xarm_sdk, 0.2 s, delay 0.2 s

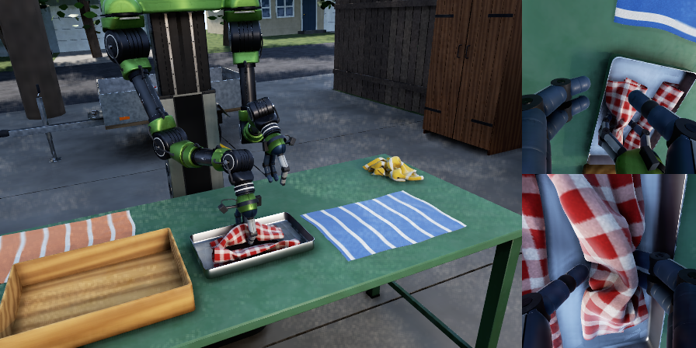R 597 1 25, -14 0 -99, -99 0 14, 42, tips 0 -30 145, 12 30 146, -12 29 147. L 517 148 153, 14 0 -99, 98 14 14, 40, tips 0 29 146, 12 -28 147, -12 -28 146. Base. Camera 1608 -337 673, -86 34 -39, 38 92 -5
right.set_servo_cartesian([597.5, 0.9, 25.2, 172.0, 0.1, -90.3])
right.set_gripper_position(286)
right.move_thumb(0.0, -30.2, 145.5)
right.move_index(11.5, 29.7, 146.3)
right.move_middle(-11.5, 29.0, 146.7)
left.set_servo_cartesian([516.9, 148.5, 152.6, 172.1, 1.2, 97.8])
left.set_gripper_position(269)
left.move_thumb(0.0, 29.2, 145.5)
left.move_index(11.5, -27.6, 146.5)
left.move_middle(-11.5, -27.9, 146.5)
base.move(0.0, 0.0, 0.0)

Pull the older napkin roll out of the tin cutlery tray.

right.set_servo_cartesian([598.4, 0.4, 23.4, 173.9, 0.1, -90.3])
right.set_gripper_position(144)
right.move_thumb(0.0, -19.1, 142.6)
right.move_index(11.5, 19.8, 144.3)
right.move_middle(-11.5, 19.0, 144.6)
left.set_servo_cartesian([517.1, 148.5, 152.5, 172.1, 1.2, 97.8])
left.set_gripper_position(268)
left.move_thumb(0.0, 28.7, 145.3)
left.move_index(11.5, -27.1, 146.6)
left.move_middle(-11.5, -28.2, 146.5)
base.move(0.2, 0.1, 0.0)
